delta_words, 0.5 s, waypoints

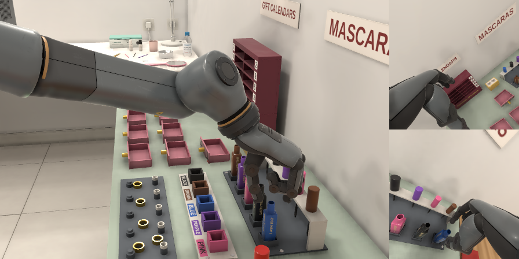R 128 352 553, 0 100 0, 99 0 -15, 18, tips 16 23 123, 26 70 125, 6 44 75, -13 40 67. L -25 56 1043, 0 100 0, -99 0 -12, 96, tips 17 13 122, 29 -106 123, 6 -107 125, -18 -107 121. Base. Camera 448, 0 39 92, 100 0 0

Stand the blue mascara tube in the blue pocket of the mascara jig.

R left 1 down 33 tipaway 0 open 1t500500500i500500500m500500499r500500499 L right 0 tipaway 0 B500500500
